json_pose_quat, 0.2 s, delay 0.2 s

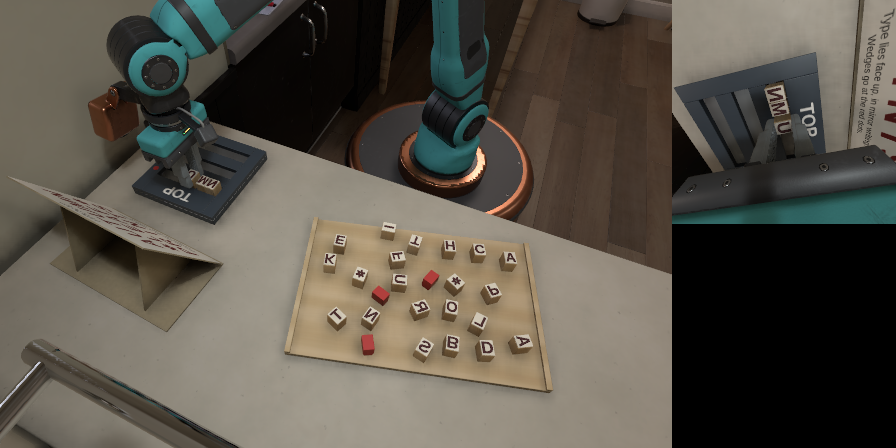R 560 -511 822, 0 0 -100, 96 -27 0, 21. Camera 1045 -190 1363, -61 -8 -79, -15 99 2
{"arm": {"position": [0.560, -0.511, 0.822], "rotation": [0.002, -0.797, -0.605, 0.001], "gripper": 0.021}}

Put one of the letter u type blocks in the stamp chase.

{"arm": {"position": [0.561, -0.507, 0.815], "gripper": 0.000}}
